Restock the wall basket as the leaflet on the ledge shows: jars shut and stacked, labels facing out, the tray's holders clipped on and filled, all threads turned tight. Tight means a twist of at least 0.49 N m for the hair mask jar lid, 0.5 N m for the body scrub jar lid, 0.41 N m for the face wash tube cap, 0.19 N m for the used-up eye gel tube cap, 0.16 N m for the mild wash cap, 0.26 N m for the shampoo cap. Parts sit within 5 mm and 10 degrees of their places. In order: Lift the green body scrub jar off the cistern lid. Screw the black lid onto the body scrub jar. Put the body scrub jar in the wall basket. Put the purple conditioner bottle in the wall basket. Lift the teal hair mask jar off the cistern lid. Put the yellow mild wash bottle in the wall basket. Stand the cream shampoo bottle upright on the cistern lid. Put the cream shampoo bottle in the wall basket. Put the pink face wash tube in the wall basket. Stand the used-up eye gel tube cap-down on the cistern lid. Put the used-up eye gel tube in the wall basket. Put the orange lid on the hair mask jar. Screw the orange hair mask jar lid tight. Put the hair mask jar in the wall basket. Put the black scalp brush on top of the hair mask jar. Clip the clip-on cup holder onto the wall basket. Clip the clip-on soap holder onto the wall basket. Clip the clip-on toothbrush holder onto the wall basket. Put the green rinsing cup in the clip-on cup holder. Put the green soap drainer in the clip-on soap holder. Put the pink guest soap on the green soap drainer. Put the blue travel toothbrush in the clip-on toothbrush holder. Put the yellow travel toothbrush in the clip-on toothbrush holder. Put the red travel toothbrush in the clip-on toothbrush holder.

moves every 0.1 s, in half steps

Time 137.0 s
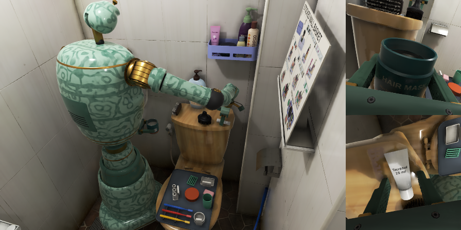C536 R553725537484599505472500404046e531641475 L451743557599500488488500401076e356689539

R499498498498500499460
R499498498498500499460
R500498500500500500460
hold
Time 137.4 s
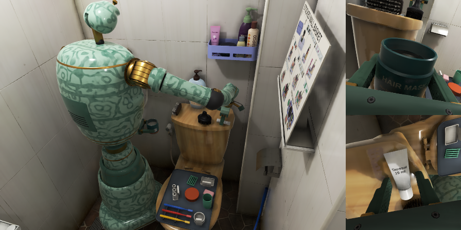C536 R553725537484599504472499404027e531641475 L451743557599500488488500401076e356689539

R500500500500500500460
R498500499500500500490
R498498499500500500490
R500498500500500500490
hold
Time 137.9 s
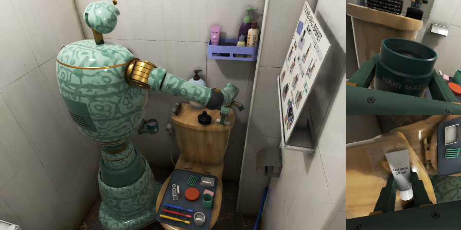C536 R553725537484599504472499404025e531641475 L451743557599500488488500401076e356689539

hold
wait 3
R498480499501500498500
R499458502504498495500
R499438510512492479500
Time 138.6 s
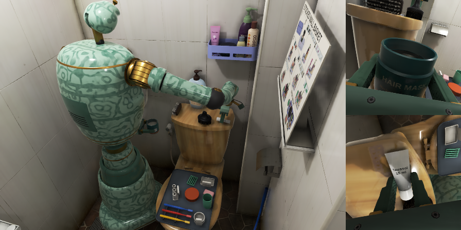C536 R553722537485599505472500404025e532639473 L451743557599500488488500401076e356689539

R496430520520484460500
R487438523526474447500
R480454527529468444500
R470466531531464444500
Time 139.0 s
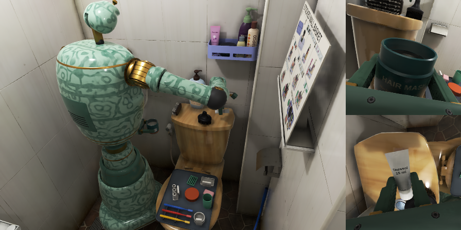C536 R551709541514597520490521403025e531631461 L451743557599500488488500401076e356689539

R463472535530462446500
R452476538530458446500
R441482539530456448500
R429486536528456448500
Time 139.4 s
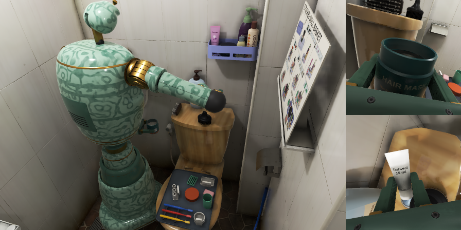C536 R542703549539578548529539413025e529632456 L451743557599500488488500401076e356689539

R422492532528456446500
R419502522529460444500
R420514510527462441500
R426526497528466439500e467566499
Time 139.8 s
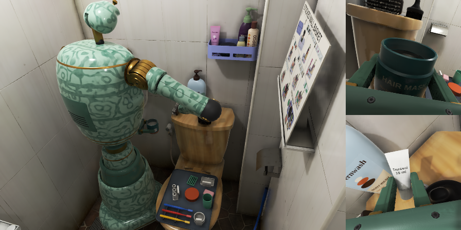C536 R524702555545544577572533439025e524642454 L451743557599500488488500401076e356689539

R433536487528468437500
R438540478527468441500
R443542473525468449500
R456534479519474462500
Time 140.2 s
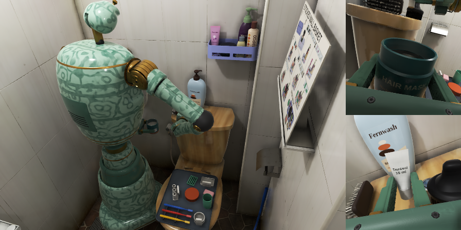C536 R510710551536509593592508463025e517655454 L451743557599500488488500401076e356689539

R470522487511484476500
R487510494505492489500
hold
R500500500
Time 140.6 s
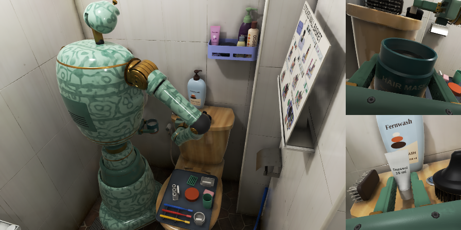C536 R506713549529500596596500471025e515658455 L451743557599500488488500401076e356688539

hold
R500500500498498499500
R499504502499492498500
R499508504499488498500
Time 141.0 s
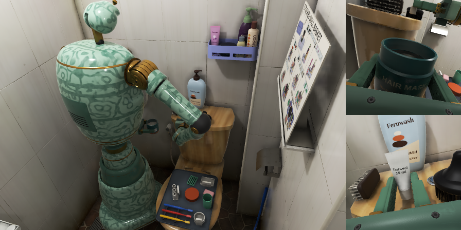C536 R506714549527500596596499473025e515658456 L451743557599500488488500401076e356688539

R501510502498490499500
R500510500
R500510500499498498500
R499512502
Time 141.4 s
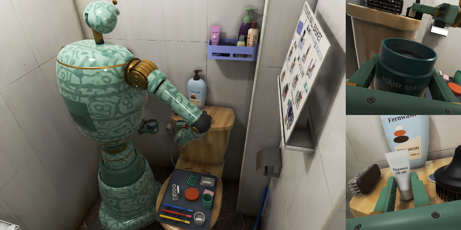C536 R506716549522501597597498478025e515658457 L451743557599500488488500401076e356689539

R499512502500498500500
R498510499
R500500500
hold
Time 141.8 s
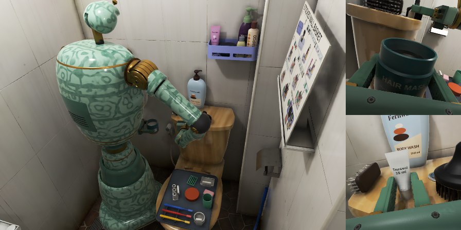C536 R506717550521501598598498479025e515659457 L451743557599500488488500401076e356688539

hold
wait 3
R498500499500500500510
R498500499500500500509
hold
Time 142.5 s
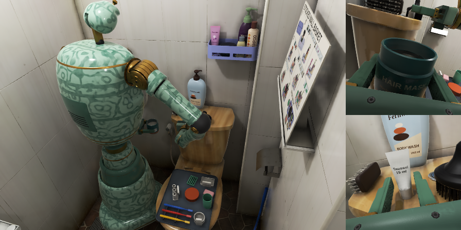C536 R506718550521501598598498479035e515659457 L451743557599500488488500401076e356689539

hold
R501498498
R496498484
R492498464
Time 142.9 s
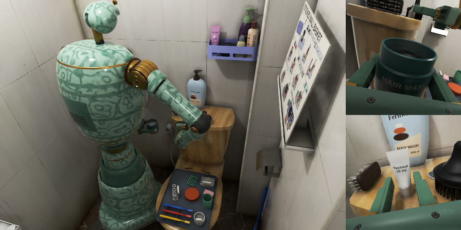C536 R506717547521501598598498479034e515658456 L451743557599500488488500401076e356689539

R487498442494502500500
R487500430487506502500
R495504438472516511500
R507510454454526522488
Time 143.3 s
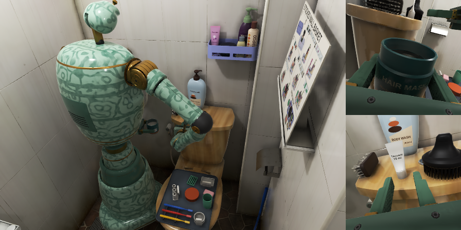C536 R504718535527513595596499473034e516652449 L451743557599500488488500401076e356689539

R515512471448530535500
R518512482452530544500
R521506492458532550500
R523502498466534555500
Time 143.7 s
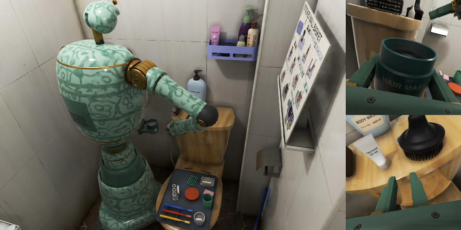C536 R509720531535558573583516447022e521641446 L451743557599500488488500401076e356689539

R522496504473536559500
R521488506477540558500
R520480510481544559500
R518476511483546558500
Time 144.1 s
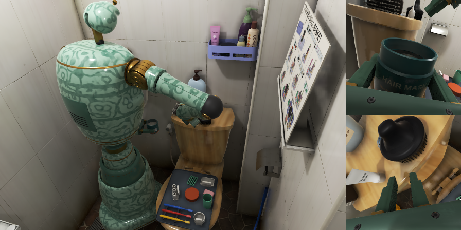C536 R513718533525579555557534425022e525633449 L451743557599500488488500401076e356689539

R513468512486546556500
R509464513486548556500
R506458516484548556500
R500454521482546555500
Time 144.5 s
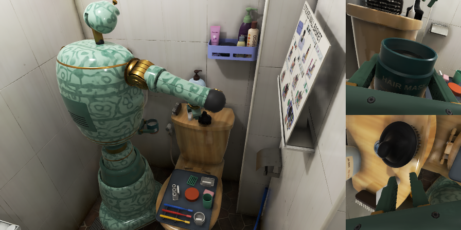C536 R515709536503592538507538408022e528627451 L451743557599500488488500401076e356689539

R495452526480542557500
R492450529477538560500
R488452534472526561500e517516551
R483454539470514560500
